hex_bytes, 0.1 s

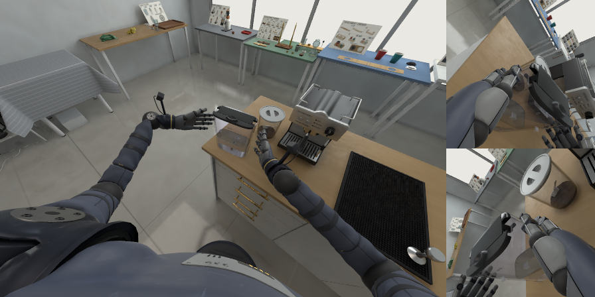R 86 440 386, -81 5 58, 55 38 74, 30, tips 56 104 75, 27 143 97, 5 153 102, -18 145 97, -40 120 89. L -68 439 473, 91 4 -41, -36 -39 -85, 30, tips 55 -104 75, 26 -144 97, 4 -154 102, -18 -145 98, -39 -121 88. Base. Head 14 52. Camera 649, 0 79 62, 100 0 0

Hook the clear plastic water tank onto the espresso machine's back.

7FD7F7840800800800B1080080080080080080080080080080080080080080080080480284180B7E87F7AFF800800800800800800800800800800800800800800800800800800800800
